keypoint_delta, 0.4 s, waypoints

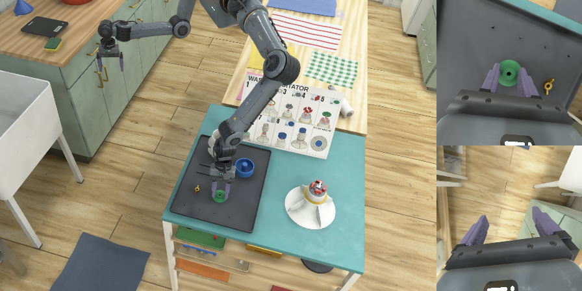R -492 1165 1520, -2 99 -15, -99 -4 -15, 94. L 62 1212 806, -5 93 -37, -99 0 12, 40. Base. Camera 1238, 3 75 66, 100 -4 0

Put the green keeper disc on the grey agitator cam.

R500500500 L500500500523500497477500503 B500500500
